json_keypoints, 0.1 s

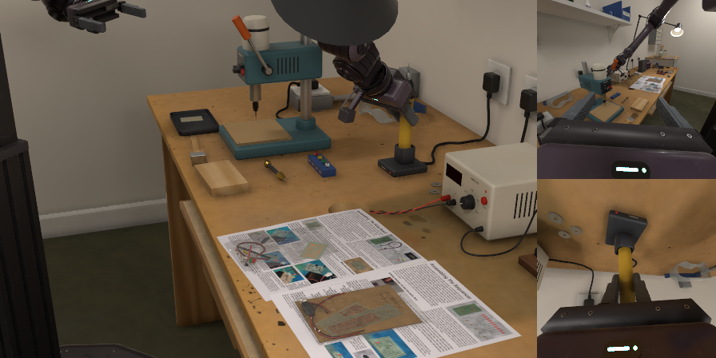R 472 -572 113, 67 -26 -70, 36 93 -1, 24. L 396 75 273, -17 -98 -7, -98 18 -10, 110. Camera -875 -1014 580, 80 45 -39, 48 -87 -2
{"right": {"points": [392.4, -540.7, 196.7, 464.4, -592.5, 112.9, 480.2, -551.5, 112.6]}, "left": {"points": [416.3, 192.9, 281.4, 332.0, 86.7, 266.1, 459.2, 63.3, 279.7]}}

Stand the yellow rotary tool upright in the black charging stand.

{"right": {"points": [391.9, -540.6, 190.9, 468.1, -581.3, 107.1, 475.3, -562.6, 107.0]}, "left": {"points": [416.2, 193.2, 281.2, 331.9, 86.9, 266.0, 459.1, 63.6, 279.8]}}
